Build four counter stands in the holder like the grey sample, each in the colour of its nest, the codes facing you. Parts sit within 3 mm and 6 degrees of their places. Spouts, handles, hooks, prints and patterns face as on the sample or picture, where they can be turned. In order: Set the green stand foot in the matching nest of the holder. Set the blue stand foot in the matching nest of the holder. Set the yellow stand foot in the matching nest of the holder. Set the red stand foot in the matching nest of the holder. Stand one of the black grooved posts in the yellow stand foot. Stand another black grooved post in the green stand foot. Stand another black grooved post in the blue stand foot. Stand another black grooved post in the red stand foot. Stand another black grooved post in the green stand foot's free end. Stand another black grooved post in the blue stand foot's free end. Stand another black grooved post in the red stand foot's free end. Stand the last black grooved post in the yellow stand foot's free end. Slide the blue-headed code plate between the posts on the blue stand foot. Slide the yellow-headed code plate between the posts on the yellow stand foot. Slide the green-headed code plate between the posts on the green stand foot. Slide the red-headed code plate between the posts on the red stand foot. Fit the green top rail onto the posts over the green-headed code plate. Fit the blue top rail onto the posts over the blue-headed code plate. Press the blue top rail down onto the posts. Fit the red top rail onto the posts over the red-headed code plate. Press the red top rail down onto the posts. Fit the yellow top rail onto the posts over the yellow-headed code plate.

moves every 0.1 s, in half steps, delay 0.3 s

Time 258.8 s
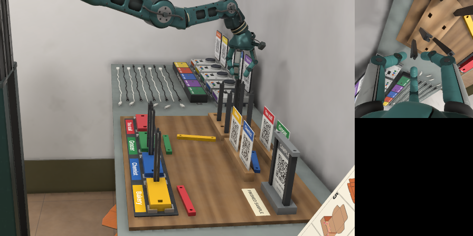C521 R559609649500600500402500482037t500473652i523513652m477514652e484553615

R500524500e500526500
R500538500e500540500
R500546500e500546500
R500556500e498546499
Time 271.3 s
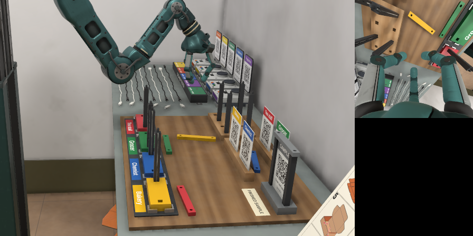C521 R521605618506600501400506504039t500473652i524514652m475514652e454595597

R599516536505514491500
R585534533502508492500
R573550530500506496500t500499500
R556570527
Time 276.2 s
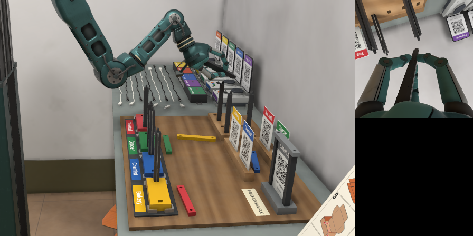C521 R539601624580549534514429569013t500485653i513508652m488507651e447599593

R465514480559526522500t500518491i481487488m513491492
R465514480557526526500t500518490i480486487m514491491
R464514482556528527500i481486487m514491491
R464514482555528529500i481486487m514491491
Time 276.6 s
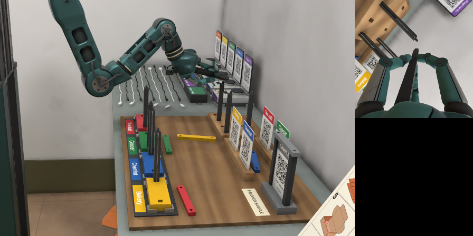C521 R532604620584540535533409525013t500485653i513508652m489507651e439603586

R466514483553528533500i481486487m514491491
R466514483551528536500i481486486m514491491
R466512483549528535500i481486486m513491491
R466512483547530539500i481486487m513491492
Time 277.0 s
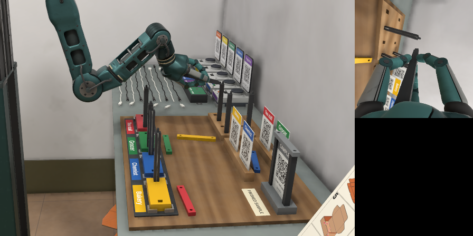C521 R524607615583542535551417478012t500485652i513508652m489506651e432606581

R466512483543532541500i481486487m513491491
R468512484541534542500i481485487m513491492
R470512485537536544500i481485487m513491492
R469512482533538547500i481485487m513491492
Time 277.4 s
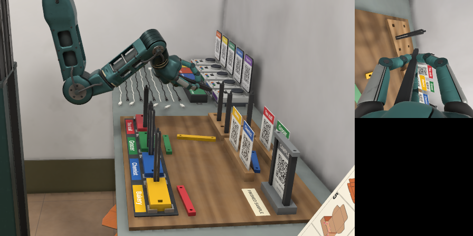C521 R516610612578552535561449440012t500485652i513507652m489506651e426607578

R469510482531538546500i481485487m513491492
R469512482528540548500t500516492i484487489m510492494
R464514482523542548500t500514493i487488491m507494496
R461514480520546546500i487488492m507494496
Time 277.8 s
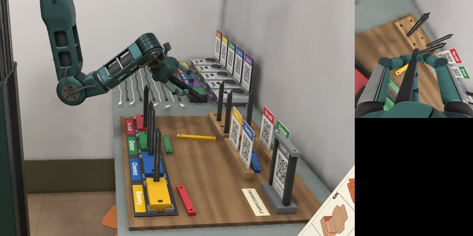C521 R509613608567567531551489415012t500485652i513507652m489506651e423607577

R456516477521548544500i487488492m507494496
R449520473516548544500i487488492m507494496
R442524469512548544500i487488491m507494496
R437528466506544542500i486488491m507494496
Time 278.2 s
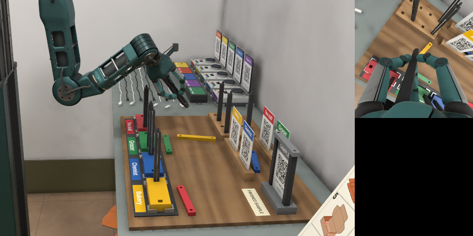C521 R500616604550583527520519404013t500485653i513508652m488507652e420607576

R436530468501534542500i486487491m507494496
R452526475495520545500i487487491m507494496
R472520484489506547500t500515492i486487490m508493495
R487520490490500533500t501517491i484486488m510492493
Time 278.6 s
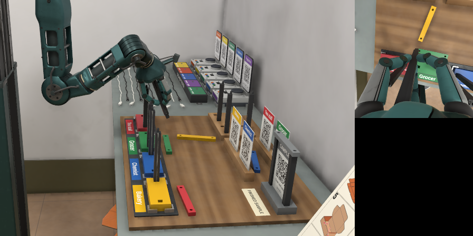C521 R487621597529593521477528407013t500485653i513508652m488507652e411608577

R494522494495500518500t501518490i482484487m512491492
R495514497498500508500t500515492i487487491m506494496
R496504500i487488491m506494496
Ri487487491m506494496
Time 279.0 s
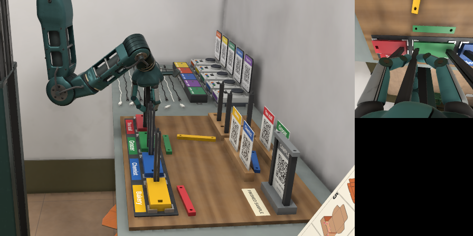C521 R479627593501599514463514408012t500485653i513508652m488507651e416608576

Ri487487491m506494496
Ri487487491m506494496
Ri487487491m506494496
R500500500i487487491m506494496
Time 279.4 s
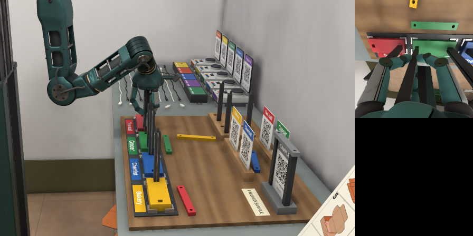C521 R478629592498599513462512408013t500485653i513508652m488507651e417608576

R502504501501500498500i487487491m506494496
R502506501502500497500i487487491m506494496
R502508501i487487491m506494496
R502508501i487487491m506494497
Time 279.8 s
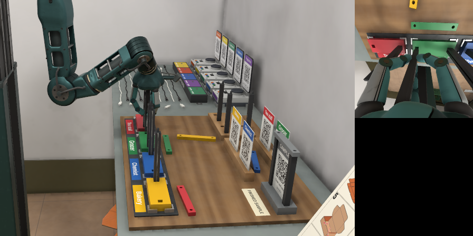C521 R478629592498599513462512408013t500485653i513508652m488507651e417608576

R500508500i487487491m506494497
R500506500i487487491m506494497
R501506498i487487491m506494496
R500508500i487487491m506494496
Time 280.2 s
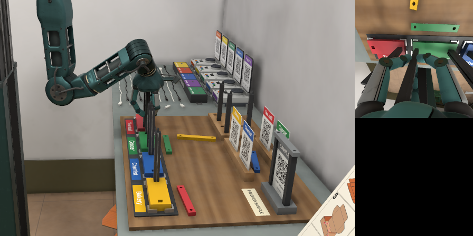C521 R479631593499599514462513408013t500485652i513508652m488507651e415608577

R500508500t501516492i486486491m507493496
Rt501517491i484485489m509492495
Rt501519489i482484487m511491493
Rt501519490i482483487m512490493
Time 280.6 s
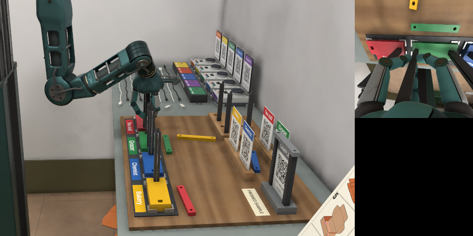C521 R479632593500599515462513408013t500485652i513508652m488507651e415608577

Rt501519490i482483487m512490493
Rt501519490i482483487m511491493
R500510500t501519490i482483487m511491493
R500514500t501519490i482483487m511491493
R500520500t501519490i482483487m511491493
R500528500t501519490i482483487m511491494
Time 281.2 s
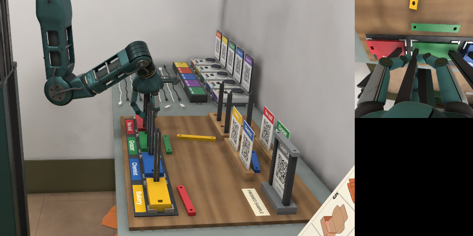C521 R479632592500599515462513408012t500485652i513508652m489507651e415608577

R503534499t500517492m517490489
R503540499
R503546499497500505500
R503552499496502507500
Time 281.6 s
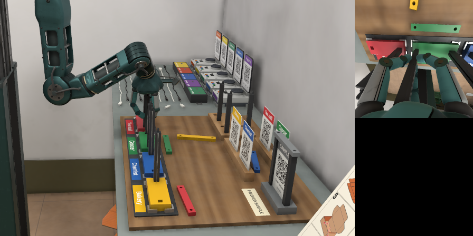C521 R479632593501599515463514408012t500485652i513507652m489506651e414608577

R508504502499500502500
hold
R510508503500500500500
R500506500
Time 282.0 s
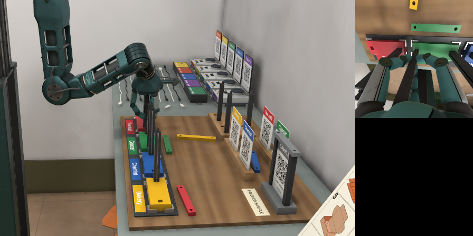C521 R478632592501599516462515409011t500485653i512507651m489506650e414607577

hold
R502506501
R502500501
R502496501
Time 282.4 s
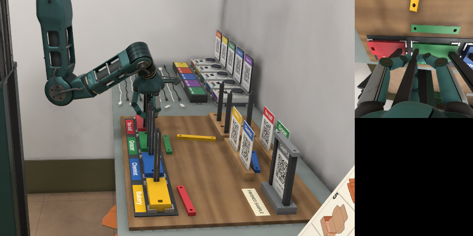C521 R479632593501599516463515408012t500485653i513507652m489506651e415608577

R498496499
R495494497500502500500t500514492i483490490m513493492
R492496498t500513494i486492492m510494494
R496498500500502500500
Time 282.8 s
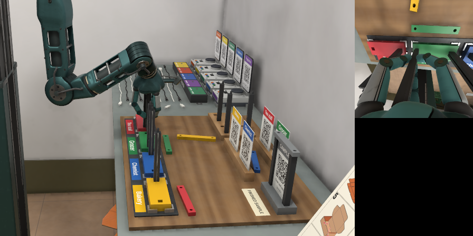C521 R480631593500599515463514408012t500485653i513507652m489506651e415608577

hold
hold
hold
hold
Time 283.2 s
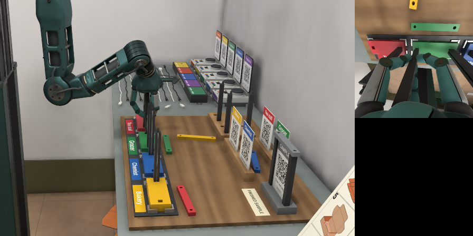C521 R478631592501599516461515409012t500485653i513508652m489506651e414608577

R498504499
R500510500
R500512500
R500510500
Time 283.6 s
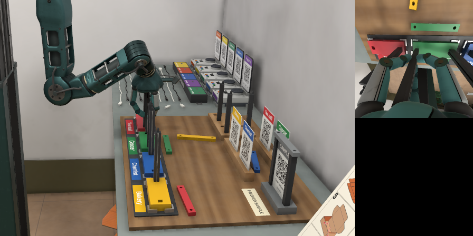C521 R479631592501599516461515409012t500485653i513508652m489506651e414608577

R500512500t500514493i483490491m513492492
R500516500t500516492i482489489m515491491
R500516500t500517490i480488487m516490489
R500518500t500517491i480488488
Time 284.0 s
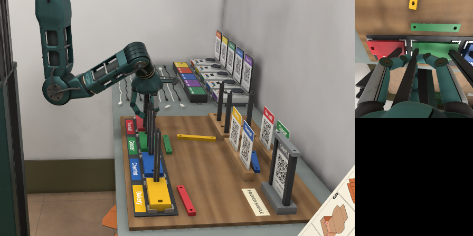C521 R478632592501599516461515409012t500485653i513508652m489506651e413608577

hold
hold
R502508501
R500500500
R499498502
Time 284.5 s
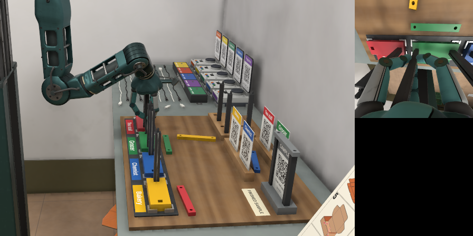C521 R478632592502599516461515409011t500485652i513507651m489506650e413608577

R499498502
Rt500513494i485492492m510494494
R498500499
R500504500
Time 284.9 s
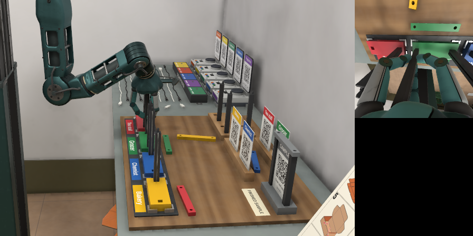C521 R478632592501599516461515409012t500485652i513507652m489506650e413608577

R500508500t500513494
R500508500
R500508500t500514493i483490490m513493492
Rt500516492i481489489m515492491
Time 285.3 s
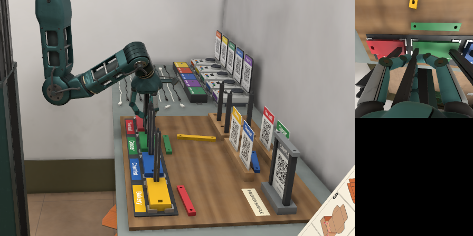C521 R478632592501599516461515409012t500485653i513508652m489506651e413608577

Rt500518491i480488487m516490489
hold
hold
R501512498501500503500
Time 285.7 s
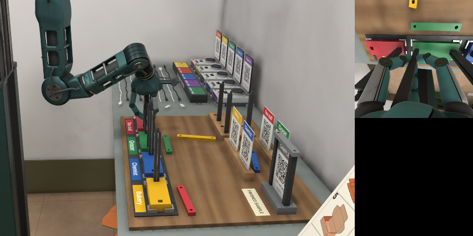C521 R478633593501599516461515409012t500485653i513507652m489506651e413608577

R503518499
R503520499501500503500
R501522498
R501524498498500503500
R500526500
